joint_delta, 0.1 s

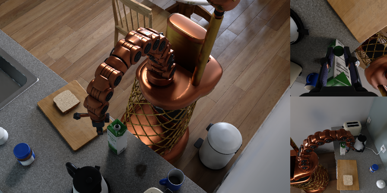R joints -7 9 2 17 -4 28 -126, 576 42 181, -2 0 -100, -75 -67 1, 26. Torso joints 603. Camera 1008 565 1524, -44 -30 -84, -64 77 6

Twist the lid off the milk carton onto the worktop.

R514520491500514476598474
